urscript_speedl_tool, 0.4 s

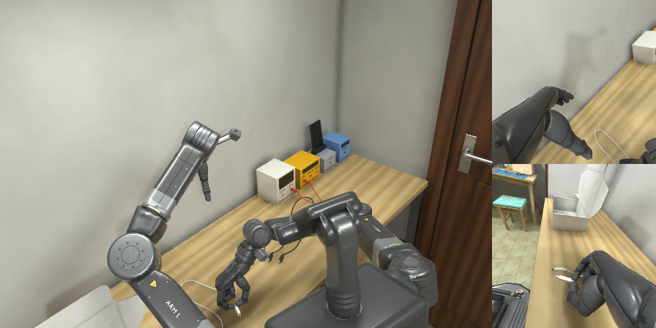R -102 961 808, 11 93 -36, -96 0 -28, 0, tips 17 36 106, 19 53 108, 7 44 63, -10 42 57, -22 42 51. L -181 648 966, 0 100 0, 54 0 -84, 96, tips 15 12 123, 21 -106 124, 4 -106 125, -13 -107 122, -28 -104 102. Base. Camera 1012, -4 52 86, 100 7 0

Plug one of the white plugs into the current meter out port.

speedl(in_tool([-0.020, -0.024, -0.047, -0.27, 0.20, 0.60]), a=5) # right
rq_move(255) # right
set_thumb([0.000, 0.000, 0.000]) # right
set_index([0.000, 0.000, 0.000]) # right
set_middle([0.000, 0.000, 0.000]) # right
set_ring([0.000, 0.000, 0.000]) # right
set_little([0.000, 0.000, 0.000]) # right
speedl(in_tool([0.001, 0.000, 0.000, 0.00, 0.00, 0.00]), a=5) # left
rq_move(0) # left
set_thumb([0.000, 0.000, 0.000]) # left
set_index([0.000, 0.000, 0.000]) # left
set_middle([0.000, 0.000, 0.000]) # left
set_ring([0.000, 0.000, 0.000]) # left
set_little([0.000, 0.000, 0.000]) # left
set_base([0.000, 0.000, 0.000])
